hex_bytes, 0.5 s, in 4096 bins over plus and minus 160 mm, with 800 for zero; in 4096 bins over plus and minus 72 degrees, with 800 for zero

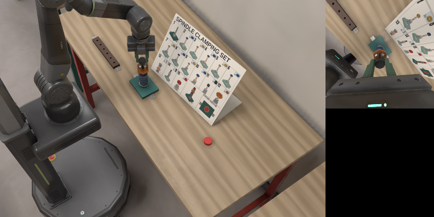R -91 1206 1048, -1 100 1, 100 1 4, 29. Base. Camera 2249, 0 83 55, 100 0 0

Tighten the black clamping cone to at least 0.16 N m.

8028027F8803801C9ECEC800800800
